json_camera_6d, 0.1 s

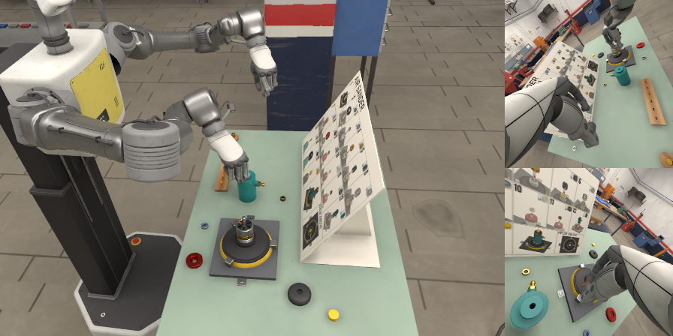R -40 31 1103, 8 77 63, 60 47 -65, 0, tips 19 43 122, 19 58 124, 7 49 68, -11 46 60. L 33 -253 1307, 5 75 66, -42 -59 69, 14, tips 16 -29 122, 18 -72 124, 7 -47 80, -11 -43 72. Base. Camera 910, -4 -75 -66
{"right": {"position": [-0.040, 0.031, 1.103], "rotation": [0.798, -0.427, 0.426, 0.598, 0.469, -0.650], "gripper": 0.000, "thumb": [0.019, 0.043, 0.122], "index": [0.019, 0.058, 0.124], "middle": [0.007, 0.049, 0.068], "ring": [-0.011, 0.046, 0.060]}, "left": {"position": [0.033, -0.253, 1.307], "rotation": [-0.908, 0.308, -0.285, -0.417, -0.588, 0.693], "gripper": 0.014, "thumb": [0.016, -0.029, 0.122], "index": [0.018, -0.072, 0.124], "middle": [0.007, -0.047, 0.080], "ring": [-0.011, -0.043, 0.072]}, "base": [0.000, 0.000, 0.000]}

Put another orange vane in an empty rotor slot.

{"right": {"position": [-0.026, 0.060, 1.057], "rotation": [0.882, -0.345, 0.322, 0.464, 0.514, -0.721], "gripper": 0.000, "thumb": [0.019, 0.050, 0.120], "index": [0.020, 0.051, 0.120], "middle": [0.007, 0.049, 0.068], "ring": [-0.011, 0.046, 0.061]}, "left": {"position": [0.032, -0.253, 1.307], "rotation": [-0.908, 0.308, -0.285, -0.417, -0.588, 0.693], "gripper": 0.014, "thumb": [0.016, -0.030, 0.122], "index": [0.018, -0.072, 0.124], "middle": [0.007, -0.047, 0.080], "ring": [-0.011, -0.043, 0.072]}, "base": [0.000, 0.000, 0.000]}
